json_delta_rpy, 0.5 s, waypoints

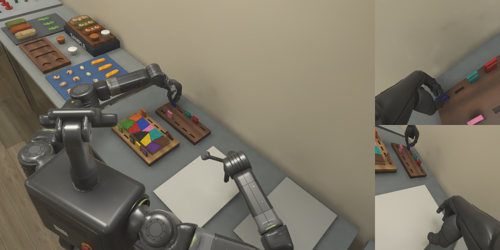R 392 -298 112, 0 1 -100, 98 18 0, 34, tips 15 13 124, 15 81 126, 6 43 74, -10 40 66, -22 39 60. L 689 105 63, 0 0 -100, -95 32 0, 10, tips 15 -33 124, 23 -58 126, 7 -59 125, -10 -40 66, -21 -39 59. Base. Camera -225 -393 986, 63 28 -73, 47 -88 6

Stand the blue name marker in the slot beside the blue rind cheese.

{"right": {"position": {"x": -0.1, "y": 0.0, "z": 0.1}, "grip": 0.36, "thumb": {"thumb_x": 0.1, "thumb_y": -0.1, "thumb_z": 0.0}, "index": {"index_x": 0.0, "index_y": 0.2, "index_z": 0.0}, "middle": {"middle_x": 0.0, "middle_y": 0.0, "middle_z": 0.1}, "ring": {"ring_x": -0.1, "ring_y": 0.0, "ring_z": -0.1}, "little": {"little_x": 0.3, "little_y": 0.0, "little_z": 0.1}}, "left": {"position": {"x": 0.2, "y": 0.4, "z": -2.9}, "rotation": {"roll": 0.0, "pitch": -0.1, "yaw": 0.0}, "grip": 0.00, "thumb": {"thumb_x": 0.0, "thumb_y": -5.9, "thumb_z": -0.6}, "index": {"index_x": -0.5, "index_y": 6.4, "index_z": -1.3}, "middle": {"middle_x": 0.0, "middle_y": 5.5, "middle_z": -0.8}, "ring": {"ring_x": 0.0, "ring_y": 0.1, "ring_z": -0.3}, "little": {"little_x": 0.2, "little_y": 0.0, "little_z": 0.0}}, "base": {"forward": -0.1, "left": -0.1, "turn_left": 0.0}}
